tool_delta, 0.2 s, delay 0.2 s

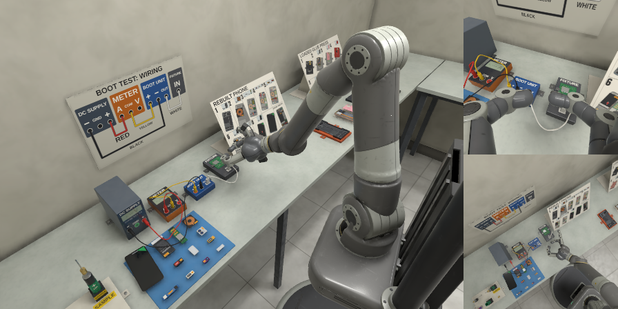R -61 711 876, -80 47 38, 43 0 90, 21, tips 0 -23 158, 30 124 157, 0 21 160, -30 122 159. Base. Camera 1721, -4 63 77, 100 6 0

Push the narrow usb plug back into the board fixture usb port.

done
